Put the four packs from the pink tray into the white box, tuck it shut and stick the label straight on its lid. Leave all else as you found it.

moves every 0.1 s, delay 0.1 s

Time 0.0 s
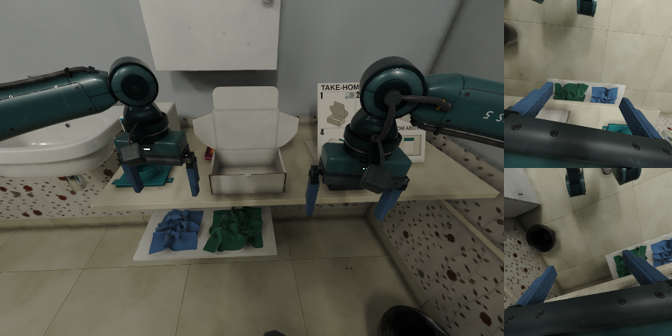C536 R540575315499600500401499511110e608530283 L455578333500600499400500509110e391534296 E505536

hold
E509507
E530521
E552536
E558540
E543530
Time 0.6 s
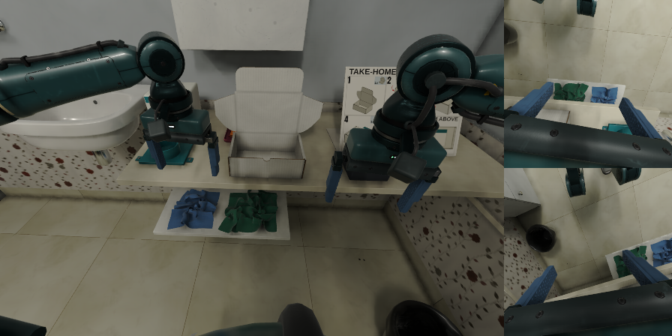C541 R551573310499600500403499523110e614528270 L469576339500600499402500522110e401532310 E513541

hold
hold
hold
hold
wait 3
R500497500e500497500 L500497500e500497500
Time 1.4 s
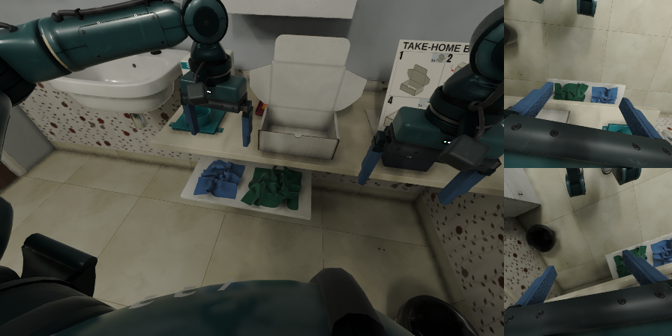C546 R560571304499600500406499534110e618527257 L482574342500600499406500533110e411530321 E519546

R500491500e500491500 L500491500e500491500
R500485500e500485500 L500485500e500485500
R500479500e500480500 L500479500e500480500
R500475500e500477500 L500475500e500477500
R500472500e499475500 L500472500e501475500
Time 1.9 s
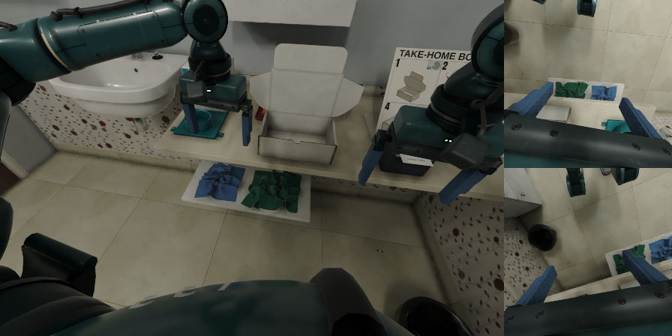C546 R560570304499600500406499534110e618528257 L481573342500600499406500533110e411531321 E519546

R500477500e500478500 L500477500e500479500
R500479500e500479500 L500480500e500479500
R500480500e500479500 L500479500e500478500
R500479500e500479500 L500478500e500479500
R500479500e500479500 L500479500e500480500
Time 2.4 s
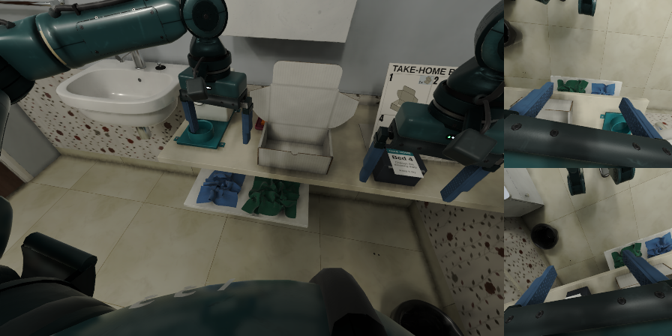C546 R560569304499600500406499534110e618527257 L482572342500600499406500533110e411530321 E519546

R500480500e500480500 L500481500e500480500
R500480500e500480500 L500480500e500480500
R500480500e500480500 L500480500e500480500
R500480500e500480500 L500480500e500480500
R500481500e500481500 L500481500e500480500
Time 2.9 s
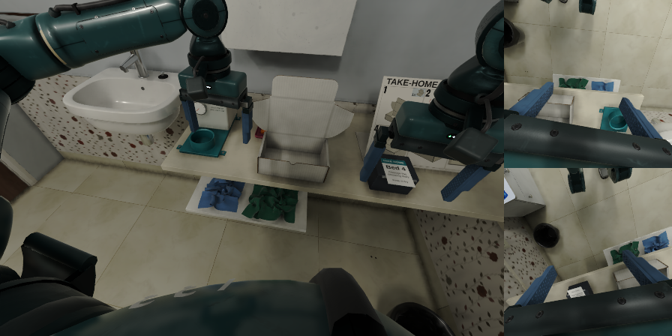C546 R560569304499600500406499534110e618527257 L482572342500600499406500533110e411530321 E519546

R500481500e500481500 L500481500e500480500
R500481500e500481500 L500481500e500481500
R500482500e500481500 L500482500e500482500
R500485500e500483500 L500485500e499483500
R500491500e501487500 L500491500e499487500
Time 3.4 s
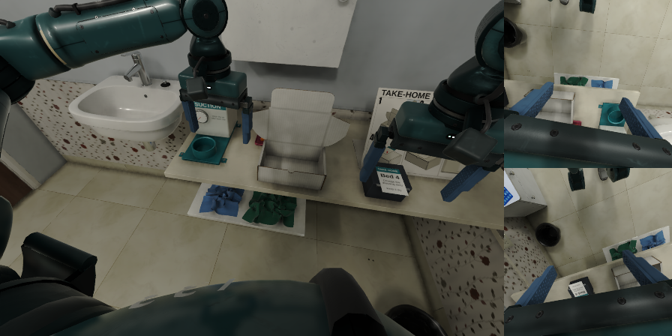C546 R560569304499600500406499534110e618527257 L482572342500600499406500533110e411530321 E519546

hold
hold
hold
hold
hold
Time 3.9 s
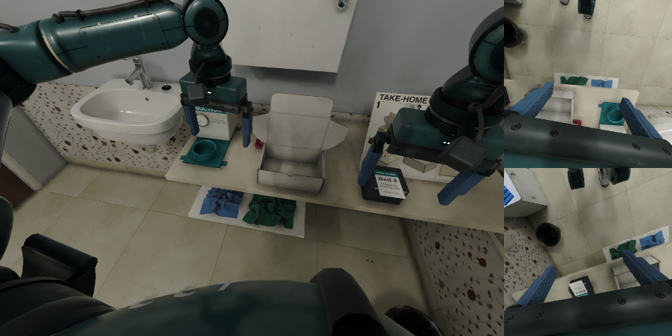C546 R560571304499600500406499534110e618527257 L482574342500600499406500533110e411530321 E519546

B501500498
B504502492
B509505482
B516507470
B522509459
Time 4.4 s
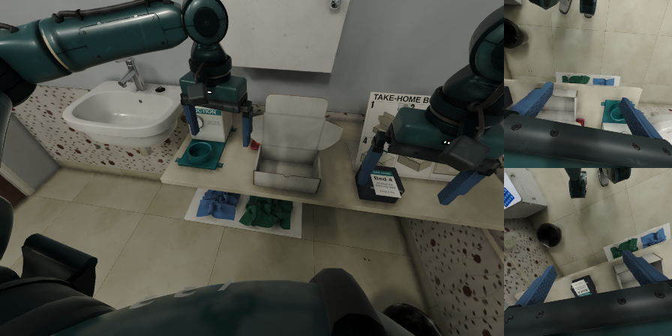C546 R560571304499600500406499534110e618527258 L482574342500600500406500533110e410530320 E519546

B527512449
B531514441
B535515433
B538515428
B540516423
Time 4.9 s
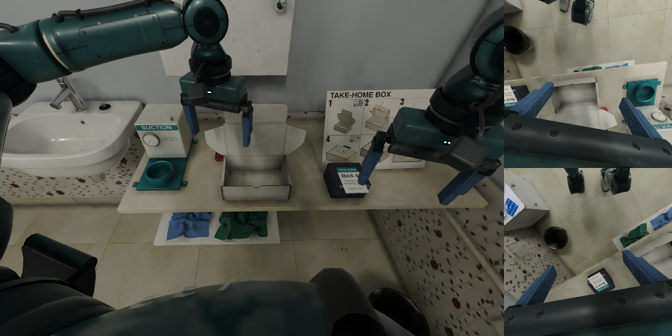C546 R560571304499600500406499534110e617527258 L482574342500600499406500533110e409530317 E519546

B542517421
B543517418
B542517419
B541517421
B539516425
